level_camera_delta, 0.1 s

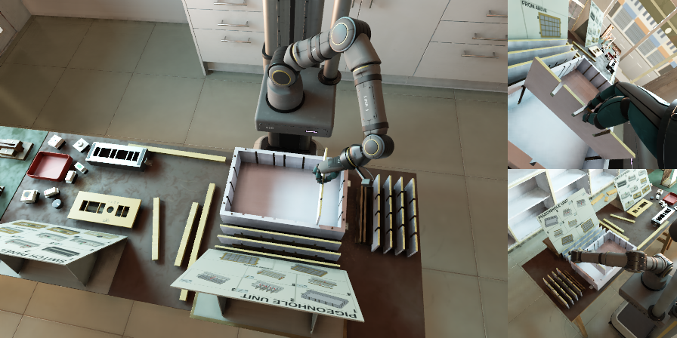R 144 930 443, -9 99 -6, -99 -8 15, 0, tips 12 34 104, 17 46 105, 1 46 104. Base. Camera 1079, -7 88 47, 100 8 0

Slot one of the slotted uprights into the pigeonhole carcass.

R500504500503500499500t504531482i498477486m504487492
